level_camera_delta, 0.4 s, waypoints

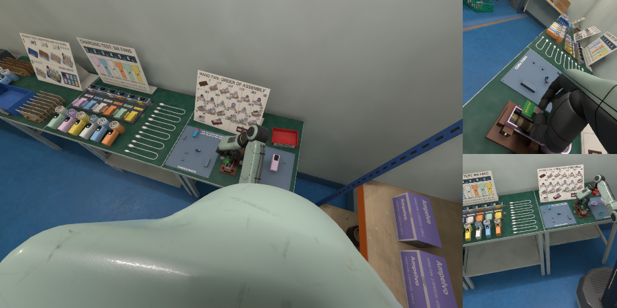R -18 771 428, 0 100 0, -94 0 35, 1, tips 22 41 128, 24 69 130, 8 54 76, -13 52 67. Base. Head 19 60. Camera 1649, 0 87 50, 100 0 0

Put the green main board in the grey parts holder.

R455512554501500501499t500505498i501496498m500500500r500499500 B500500500 E499500
